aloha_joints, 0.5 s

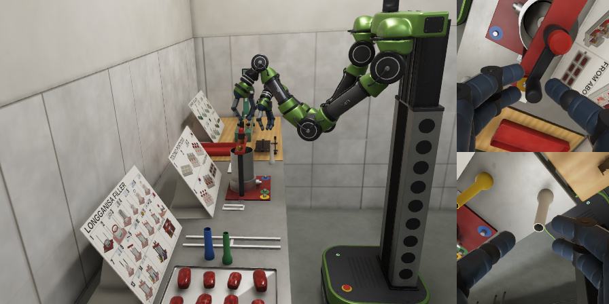R joints 13 18 112 52 -104 144, 545 -204 990, -4 27 -96, -61 -77 -19, 32, tips 0 -25 145, 12 25 146, -12 25 146. L joints -19 41 104 -27 -109 -156, 630 84 1130, 2 0 -100, 92 38 2, 20, tips 0 20 146, 12 -16 147, -12 -18 147. Torso joints 607. Base. Camera 499 1653 1567, 12 -93 -36, -99 -11 -5
[-0.331, 0.724, 1.815, -0.477, -1.910, -2.722, 0.16, 0.000, 0.020, 0.146, 0.012, -0.016, 0.147, -0.012, -0.018, 0.147, 0.221, 0.310, 1.957, 0.903, -1.811, 2.521, 0.26, 0.000, -0.025, 0.145, 0.012, 0.025, 0.146, -0.012, 0.025, 0.146, 0.607, 0.000, 0.000, 0.000]

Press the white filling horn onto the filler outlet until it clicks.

[-0.191, 0.436, 2.221, -0.532, -1.938, -2.735, 0.36, 0.000, 0.032, 0.146, 0.012, -0.031, 0.146, -0.012, -0.031, 0.146, 0.243, 0.619, 1.029, 1.049, -1.900, 2.503, 0.29, 0.000, -0.027, 0.146, 0.012, 0.026, 0.147, -0.012, 0.026, 0.147, 0.607, 0.000, 0.000, 0.000]
